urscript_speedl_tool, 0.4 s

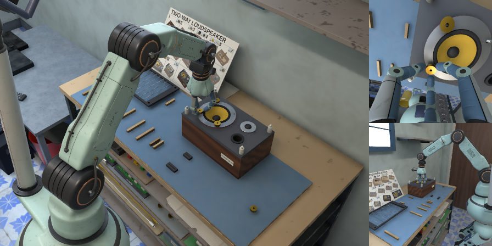R 58 954 1065, 1 100 1, 49 0 -87, 27, tips 0 -21 146, 19 11 146, -19 11 147. Base. Camera 1115, 0 70 72, 100 0 0

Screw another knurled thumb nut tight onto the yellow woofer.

speedl(in_tool([-0.004, 0.000, -0.001, 0.01, 0.00, -2.24]), a=5)
rq_move(206)
set_thumb([0.000, 0.000, 0.000])
set_index([0.000, 0.000, 0.000])
set_middle([0.000, 0.000, 0.000])
set_base([0.000, 0.000, 0.000])
